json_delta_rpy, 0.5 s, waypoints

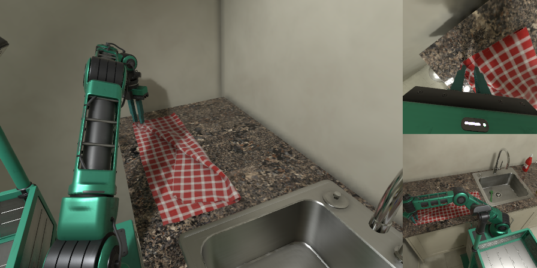R 479 628 935, 0 1 -100, 75 -66 0, 26. Camera 396 -430 1444, 30 81 -51, 92 -38 -5

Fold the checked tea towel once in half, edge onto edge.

{"arm": {"position": {"x": -10.5, "y": 10.0, "z": 3.5}, "rotation": {"roll": 0.0, "pitch": -0.1, "yaw": 0.0}}}
